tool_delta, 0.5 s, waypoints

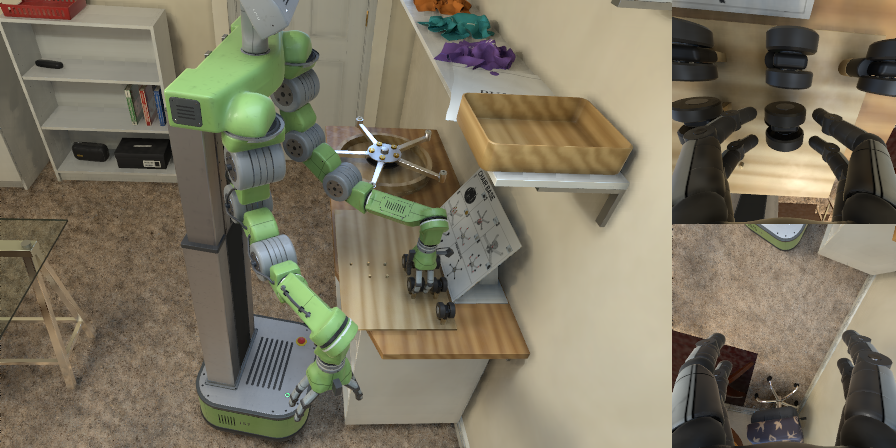R 48 1004 555, 0 100 0, 93 0 37, 126, tips 18 -74 147, 18 74 147, -18 74 147, -18 -74 147. L 340 1115 1035, 0 100 0, 10 0 -99, 61, tips 19 39 147, 18 -38 147, -18 -39 146, -18 39 146. Base. Camera 1978, 5 65 76, 100 -7 0

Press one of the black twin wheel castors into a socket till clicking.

R500500500 L500500510500501500499t500499500i500501500m500501500r500499500 B500500500
